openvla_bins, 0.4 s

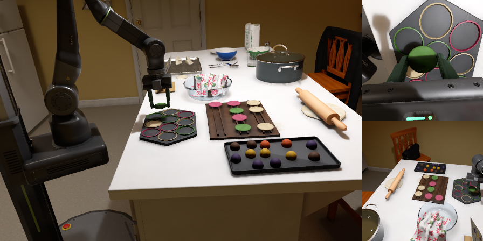R -84 -64 1171, 8 90 42, 100 -6 -6, 55. Base. Camera 503, -7 -90 -42

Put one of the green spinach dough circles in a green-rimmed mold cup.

108 136 148 128 128 128 128 128 128 128
